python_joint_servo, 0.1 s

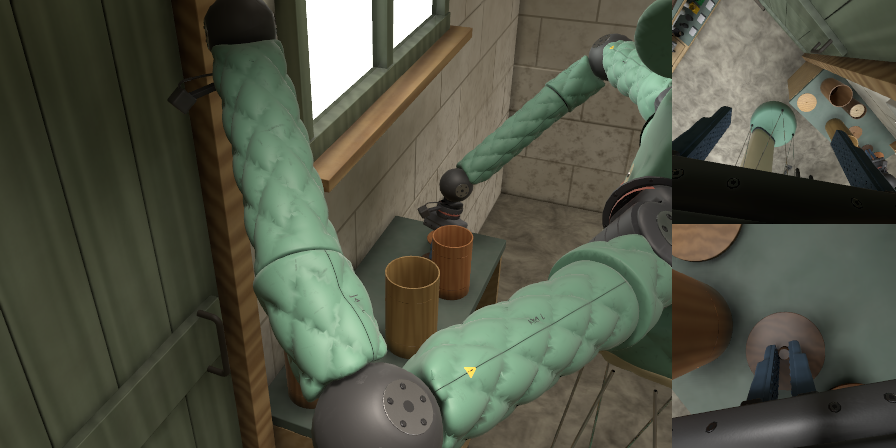R joints 75 66 -115 107 79 -39 -27, 630 -376 24, 11 30 -95, 94 -35 0, 12. L joints 123 74 -88 115 -66 115 -99, 565 458 718, 0 0 -100, 58 -81 0, 110. Torso joints 771. Camera 23 1156 1220, 43 -71 -55, -87 -49 -4
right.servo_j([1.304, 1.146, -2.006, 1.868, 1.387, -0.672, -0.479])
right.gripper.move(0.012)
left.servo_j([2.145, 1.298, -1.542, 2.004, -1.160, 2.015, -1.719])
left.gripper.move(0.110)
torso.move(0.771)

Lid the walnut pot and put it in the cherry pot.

right.servo_j([1.308, 1.149, -2.003, 1.872, 1.390, -0.679, -0.480])
right.gripper.move(0.000)
